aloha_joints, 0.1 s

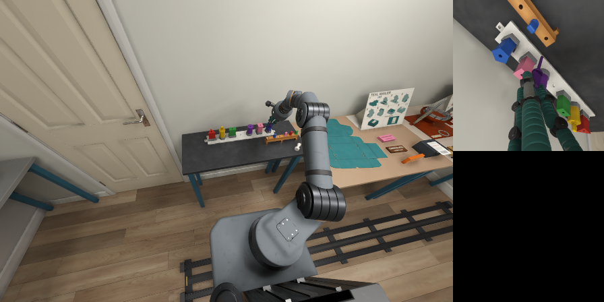R joints 65 -50 62 55 2 43 54, 736 -266 194, 45 2 -89, -89 -2 -45, 21. Torso joints 875. Base. Head -9 52. Camera 12 156 882, 61 -10 -79, -16 -99 0
[1.131, -0.866, 1.090, 0.966, 0.036, 0.752, 0.934, 0.17, 0.875, 0.000, 0.000, 0.000, -0.163, 0.909]

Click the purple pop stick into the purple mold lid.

[0.982, -0.770, 1.096, 0.891, -0.040, 0.821, 1.013, 0.08, 0.875, 0.000, 0.000, 0.000, -0.164, 0.909]
